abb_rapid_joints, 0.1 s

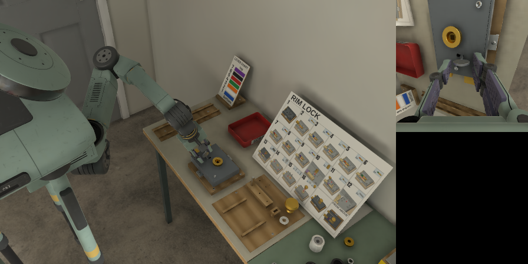R joints -51 108 76 140 90 81 4, 589 -131 86, 37 -6 -93, -92 10 -38, 38. Torso joints 546. Base. Camera 21 -814 1106, 43 55 -72, 77 -63 -1
MoveAbsJ [-51.2,108.4,76.2,140.1,89.9,81.4,3.6], vmax, fine, tool0;
g_MoveTo 38.4;
Set_torso [545.8];
Set_base [0.0,0.0,0.0];

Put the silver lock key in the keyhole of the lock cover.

g_MoveTo 21.4;
Set_base [0.1,0.0,0.0];
